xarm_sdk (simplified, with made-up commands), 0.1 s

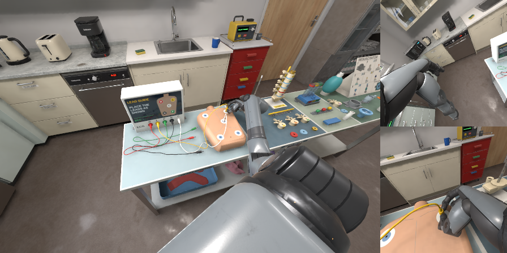R 525 -644 82, 51 48 -71, 61 -79 -9, 1, tips 17 33 108, 25 55 109, 6 45 63, -14 43 56. L 520 295 598, 0 0 -100, -100 0 0, 96, tips 17 13 122, 29 -106 123, 6 -107 125, -18 -107 121. Base. Head -36 47. Camera 113 -46 662, 55 -40 -74, -59 -81 0
right.set_servo_cartesian([525.2, -644.4, 81.9, -172.6, -44.0, 32.8])
right.set_gripper_position(6)
right.move_thumb(17.2, 32.8, 108.4)
right.move_index(24.7, 55.2, 109.2)
right.move_middle(5.6, 44.7, 63.1)
right.move_ring(-13.6, 43.2, 56.4)
left.set_servo_cartesian([520.1, 295.4, 598.3, -180.0, 0.0, -90.0])
left.set_gripper_position(850)
left.move_thumb(16.9, 12.7, 121.9)
left.move_index(29.1, -106.0, 123.5)
left.move_middle(5.6, -106.9, 124.6)
left.move_ring(-18.0, -107.0, 121.0)
base.move(0.0, 0.0, 0.0)
head.move(-35.8, 47.4)

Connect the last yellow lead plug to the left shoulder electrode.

right.set_servo_cartesian([525.3, -644.4, 81.7, -172.4, -43.8, 32.7])
right.set_gripper_position(0)
right.move_thumb(22.1, 55.9, 94.9)
right.move_index(23.7, 34.7, 93.4)
right.move_middle(5.6, 44.7, 63.2)
right.move_ring(-13.6, 43.1, 56.5)
left.set_servo_cartesian([521.1, 294.8, 598.1, -180.0, 0.0, -90.0])
